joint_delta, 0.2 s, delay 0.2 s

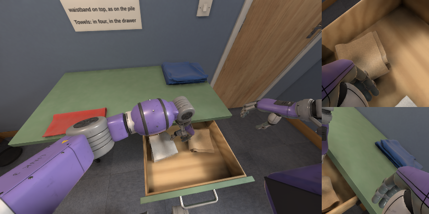R joints -35 64 60 118 -85 49 153, 374 -423 873, 8 3 -100, 90 42 9, 50, tips 15 14 124, 21 79 125, 4 80 126, -12 80 122. L joints 89 -2 -85 80 59 -80 -9, 402 -133 733, 0 44 -90, -2 90 44, 50, tips 15 -14 124, 21 -80 125, 4 -80 126, -12 -80 122. Torso joints 370. Base. Head -9 49. Camera 182 -12 1246, 65 -10 -75, -15 -99 0

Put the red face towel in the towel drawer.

R500500499500499500500501t500500500i500500500r500500500 L490567546611505534518499t500500500i500500500m500500500r500500500 B500500500
